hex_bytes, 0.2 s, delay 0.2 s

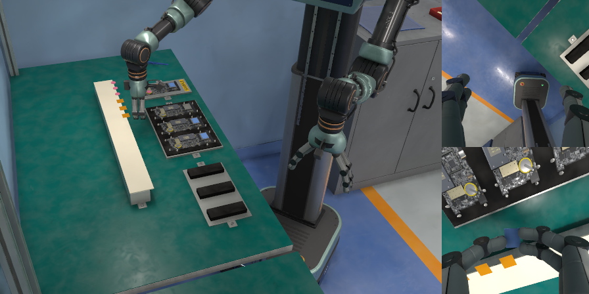R -236 948 1383, 1 100 -1, 3 -1 -100, 15, tips 0 -20 130, 12 12 131, -12 12 131. L 279 801 929, 0 100 0, -87 0 50, 126, tips 0 75 145, 12 -74 147, -12 -74 147. Base. Camera 1004, 2 61 79, 100 -4 0

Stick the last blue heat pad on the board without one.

91864E8407E47E4B47FFF800800800800800800800800800800800800800800800000800800800800800800800800800800800800
